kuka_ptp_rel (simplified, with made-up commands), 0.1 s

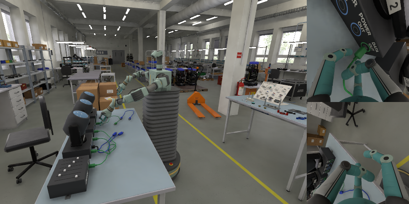R joints 74 83 -88 133 62 -69 -98, 466 -382 1018, 65 1 -76, -76 0 -65, 36, tips 0 29 102, 21 13 147, -22 13 146. L joints 76 35 -103 86 52 -59 -87, 675 216 890, 65 0 -76, 76 0 65, 34, tips 0 -28 102, 21 -12 147, -21 -11 147. Torso joints 439. Base. Camera 582 1650 1505, -27 -92 -29, -96 28 1

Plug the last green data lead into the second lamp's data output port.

R: GRIP(36.0)
L: GRIP(9.9)
L: SET_index({index_x -1.0, index_y 1.6, index_z 0.1})
L: SET_middle({middle_x 1.9, middle_y 0.5, middle_z 0.1})
